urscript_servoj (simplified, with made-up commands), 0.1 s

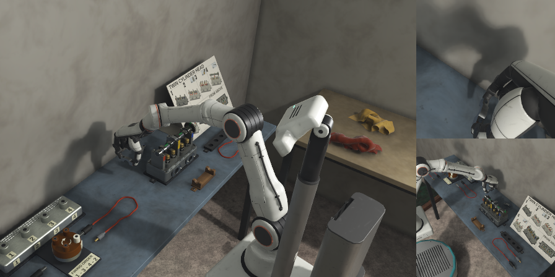R joints 4 25 94 10 28 -32, 754 -4 942, 1 0 -100, 99 12 1, 32, tips 21 29 176, 23 104 178, 9 61 92, -14 58 83, -30 58 75. Torso joints 478. Base. Camera -359 993 2146, 47 -66 -59, -77 -64 9
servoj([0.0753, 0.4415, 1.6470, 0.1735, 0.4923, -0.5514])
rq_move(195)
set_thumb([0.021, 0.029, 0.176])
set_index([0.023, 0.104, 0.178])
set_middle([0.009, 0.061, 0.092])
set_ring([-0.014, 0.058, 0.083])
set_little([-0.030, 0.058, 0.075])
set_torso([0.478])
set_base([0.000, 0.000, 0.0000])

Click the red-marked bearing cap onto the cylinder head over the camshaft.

servoj([0.1071, 0.3260, 1.7267, 0.1711, 0.5518, -0.6002])
rq_move(223)
set_thumb([0.025, 0.067, 0.166])
set_index([0.027, 0.066, 0.167])
set_middle([0.009, 0.062, 0.091])
set_ring([-0.014, 0.059, 0.081])
set_little([-0.030, 0.059, 0.072])
set_base([0.000, 0.000, 0.0001])
